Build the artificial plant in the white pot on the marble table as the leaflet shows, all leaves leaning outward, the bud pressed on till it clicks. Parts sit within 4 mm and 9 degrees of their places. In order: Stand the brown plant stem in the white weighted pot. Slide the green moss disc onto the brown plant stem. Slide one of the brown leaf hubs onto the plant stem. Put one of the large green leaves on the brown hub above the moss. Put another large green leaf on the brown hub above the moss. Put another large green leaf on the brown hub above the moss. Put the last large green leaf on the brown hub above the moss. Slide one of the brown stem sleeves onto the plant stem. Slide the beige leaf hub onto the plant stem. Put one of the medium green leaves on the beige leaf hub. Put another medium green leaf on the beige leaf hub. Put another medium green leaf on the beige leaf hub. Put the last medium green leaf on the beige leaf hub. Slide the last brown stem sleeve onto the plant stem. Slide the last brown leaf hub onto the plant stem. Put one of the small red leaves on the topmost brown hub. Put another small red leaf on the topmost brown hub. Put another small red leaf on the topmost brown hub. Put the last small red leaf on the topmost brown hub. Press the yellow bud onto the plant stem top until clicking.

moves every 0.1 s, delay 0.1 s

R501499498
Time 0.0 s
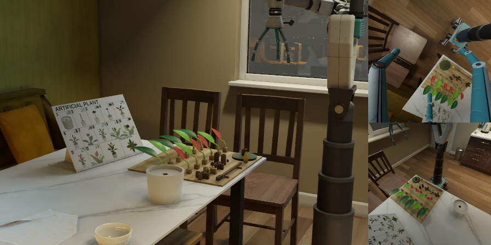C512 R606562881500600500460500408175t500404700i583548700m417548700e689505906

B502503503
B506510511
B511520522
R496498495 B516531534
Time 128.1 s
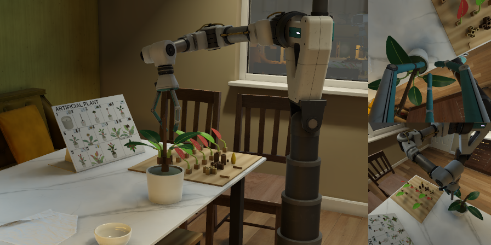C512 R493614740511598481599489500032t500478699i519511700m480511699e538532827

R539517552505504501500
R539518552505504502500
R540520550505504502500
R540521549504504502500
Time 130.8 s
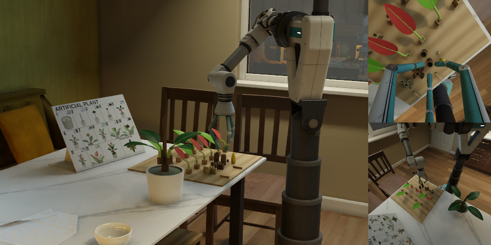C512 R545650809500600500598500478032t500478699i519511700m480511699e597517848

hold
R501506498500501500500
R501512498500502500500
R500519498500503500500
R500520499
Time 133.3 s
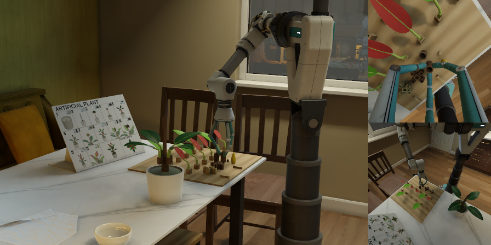C512 R545655809500600500597500475018t500484699i512507699m486508699e593519848

R501486498500501500500
hold
hold
R501499499
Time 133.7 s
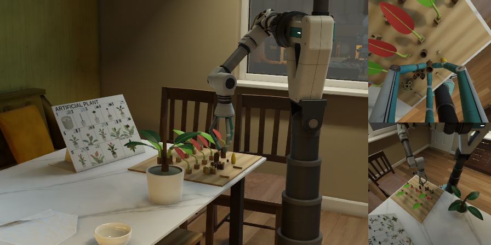C512 R545652808500600500597500475018t500484699i512507699m486508699e595518848

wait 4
R501499500
hold
hold
R501499499
hold
hold
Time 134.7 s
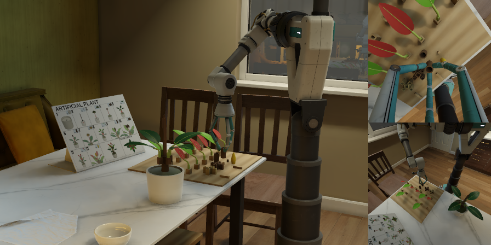C512 R545652809500600500597500475018t500484699i512507699m486508699e596518848

R498491495500499500500
R494482489
R488472479500497500500
R482466470500495500500
R475461462500493500500
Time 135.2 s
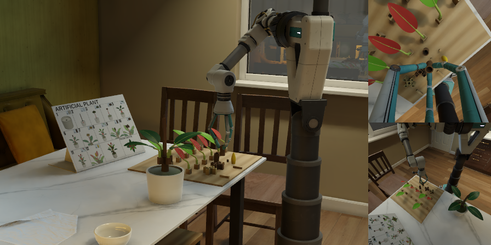C512 R542646805500600500597500476018t500484699i512507699m486508699e595517848

R471458457500491500500
R469457454499491500500
R469457452499491500500
R468458451499491499500t500506498i493495498m509496497
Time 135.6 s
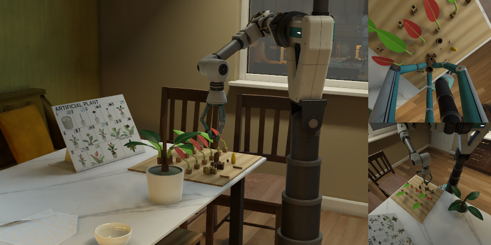C512 R532633791500600499599500486018t500484699i512507699m486508699e586521848

R468458451500491499500
R468459450500491500500
R468460450499491500500
R468460450499491500500e446505483
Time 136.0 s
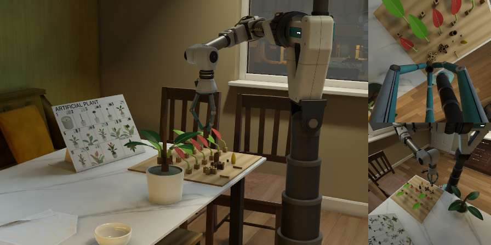C512 R523620776501600499600499495018t500484699i513507700m487509699e573525845

R468460450499492500500
R468460450499492500500
R468461449499491500500
R469462449499491500500
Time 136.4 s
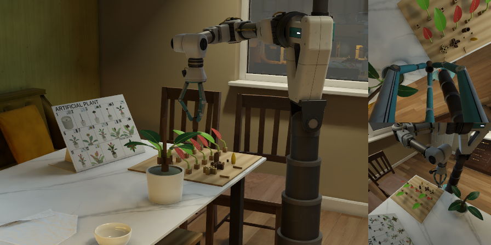C512 R511607759501600498600499506018t500484699i513507700m487509699e553527838

R469463448500491500500i491495497m507494497
R468463448500491500500
R468463448499491500500
R468464447499491501500
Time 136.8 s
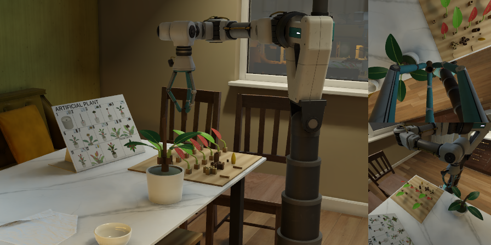C512 R499593740502600498598499518018t500484699i513507700m486508699e529525821

R469465447499491501500
R471469448499491501500e464486455
R473472451499492500500
R479480458499494500500
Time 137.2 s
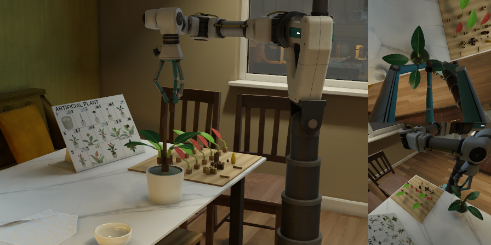C512 R489583724502600497596499527018t500484699i513507700m486508699e518522808

R485488465499496501500
R494500476
R500509485m508496497
R504511493
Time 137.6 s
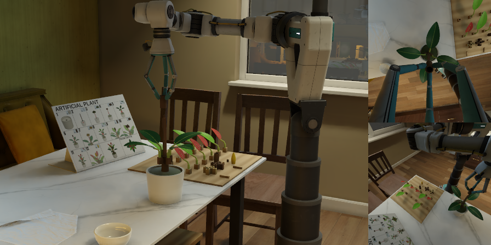C512 R483579711502600496595499532018t500484699i513507700m486508699e511519796

R504508496
hold
hold
hold
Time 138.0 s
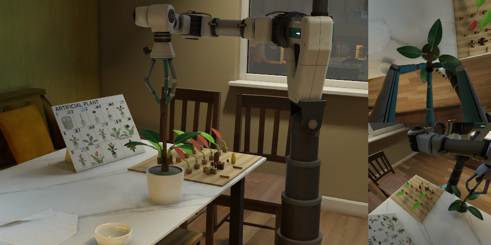C512 R483582710502600496595500533018t500484699i513507700m486508699e511521796

hold
R502500499501500500500
R503501499504501500500
R503503499
R502504498503501499500
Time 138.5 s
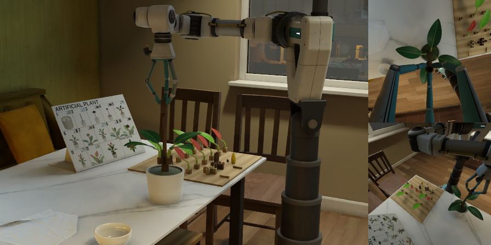C512 R484582710502600499595499532018t500484699i513507700m486508699e510520794

R502506499
R502506499
R502506499
R502506499
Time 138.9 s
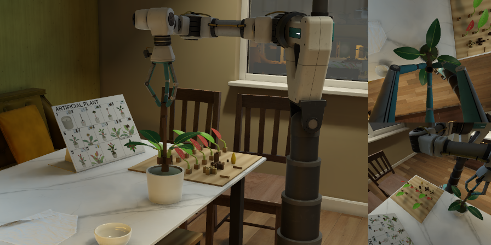C512 R484585710503600500595498531018t500484699i513507700m486508699e510521794

R502506499
R501506499
R501506499
R501505499
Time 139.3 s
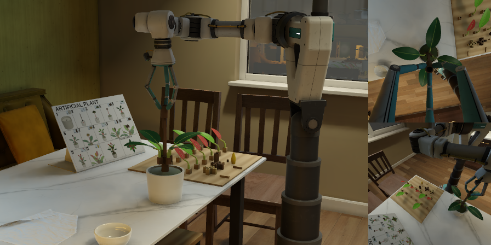C512 R484587710503600500595498531018t500484699i513507700m486508699e510522794

R501504499
hold
hold
hold
